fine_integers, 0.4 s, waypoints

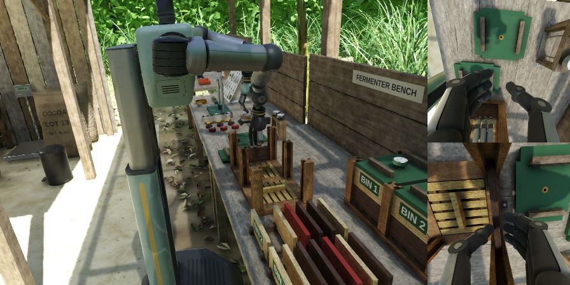R 393 178 116, -6 7 -100, -11 99 8, 15, tips 0 -18 145, 23 15 146, 0 15 146, -23 15 146. L 405 433 218, 0 1 -100, 99 10 0, 24, tips 0 22 145, 23 -20 147, 0 -20 147, -23 -20 147. Base. Camera 152 -1165 690, 2 93 -38, 99 -6 -8
39270,17842,11622,1670,-30739,-1119,1518,0,-1789,14456,2303,1519,14632,0,1499,14629,-2303,1479,14624,40462,43311,21835,-21011,-23309,-111,2396,0,2182,14489,2303,-1984,14673,0,-1985,14674,-2303,-1986,14676,0,0,0

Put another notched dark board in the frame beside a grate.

39289,17100,21947,1806,-30723,-1041,2057,0,-1954,14415,2303,1813,14620,0,1793,14617,-2303,1773,14612,40460,43318,21831,-21007,-23308,-119,2354,0,2172,14494,2303,-2059,14675,0,-2060,14676,-2303,-2062,14678,12,-9,-2
